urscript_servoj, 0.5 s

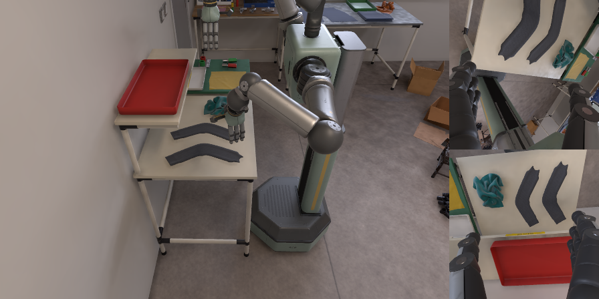R joints 157 8 -129 88 -73 67 66, 480 -74 528, 0 0 -100, 0 100 0, 126, tips 0 -75 145, 23 74 147, 0 74 147, -23 74 147. L joints 95 89 -74 131 -75 32 -107, 388 279 315, 11 -54 -83, 31 -78 54, 126, tips 0 76 145, 23 -74 147, 0 -74 147, -23 -74 147. Torso joints 768. Base. Camera 366 1243 1039, 4 -74 -67, -100 -3 -2
servoj([2.7449, 0.1316, -2.2472, 1.5339, -1.2769, 1.1657, 1.1542]) # right
rq_move(0) # right
set_thumb([0.000, -0.075, 0.145]) # right
set_index([0.023, 0.074, 0.147]) # right
set_middle([0.000, 0.074, 0.147]) # right
set_ring([-0.023, 0.074, 0.147]) # right
servoj([1.6494, 1.5556, -1.2871, 2.2946, -1.3111, 0.5522, -1.8749]) # left
rq_move(0) # left
set_thumb([0.000, 0.076, 0.145]) # left
set_index([0.023, -0.074, 0.147]) # left
set_middle([0.000, -0.074, 0.147]) # left
set_ring([-0.023, -0.074, 0.147]) # left
set_torso([0.768])
set_base([0.000, 0.000, 0.0000])

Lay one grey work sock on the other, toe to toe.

servoj([2.7440, 0.1331, -2.2433, 1.5362, -1.2786, 1.1633, 1.1566]) # right
servoj([2.1591, 1.3709, -1.8299, 2.3621, -1.2801, 0.4539, -1.7787]) # left
set_base([0.000, 0.000, 0.0003])
